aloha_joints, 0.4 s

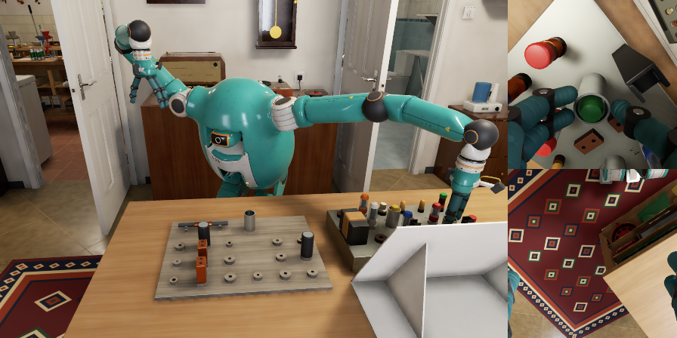R joints 24 134 47 117 -34 97 148, 301 -218 314, 0 0 -100, 0 100 0, 126, tips 0 -75 146, 12 74 147, -12 74 147. L joints 103 110 -105 37 -58 90 -65, 288 792 112, -5 -4 -100, 98 -20 -4, 30, tips 0 25 145, 12 -21 146, -12 -23 147. Torso joints 375. Base. Camera 1225 681 610, -81 -41 -41, -46 89 0
[1.805, 1.923, -1.836, 0.638, -1.012, 1.569, -1.136, 0.24, 0.000, 0.025, 0.145, 0.012, -0.021, 0.146, -0.012, -0.023, 0.147, 0.411, 2.347, 0.818, 2.050, -0.600, 1.686, 2.590, 1.00, 0.000, -0.075, 0.146, 0.012, 0.074, 0.147, -0.012, 0.074, 0.147, 0.375, 0.000, 0.000, 0.000]

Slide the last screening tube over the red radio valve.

[1.929, 2.002, -1.632, 0.779, -1.260, 1.720, -0.976, 0.30, 0.000, 0.028, 0.145, 0.012, -0.026, 0.146, -0.012, -0.027, 0.147, 0.412, 2.346, 0.818, 2.051, -0.600, 1.687, 2.590, 1.00, 0.000, -0.075, 0.146, 0.012, 0.074, 0.147, -0.012, 0.074, 0.147, 0.375, 0.000, 0.000, 0.000]
